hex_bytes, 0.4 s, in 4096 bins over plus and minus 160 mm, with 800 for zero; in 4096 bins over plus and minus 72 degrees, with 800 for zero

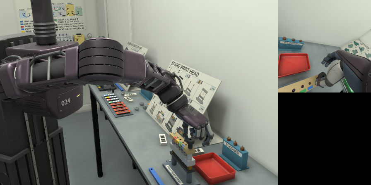R 160 399 711, 5 100 5, 88 -2 -47, 43, tips 11 8 105, 20 63 105, 5 63 105, -9 34 55, -18 33 49. Base. Camera 559, -1 33 95, 100 3 0

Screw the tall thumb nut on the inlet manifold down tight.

7D191680F81080F7249CD8048407FB800800800800800800800800800800800800800800800
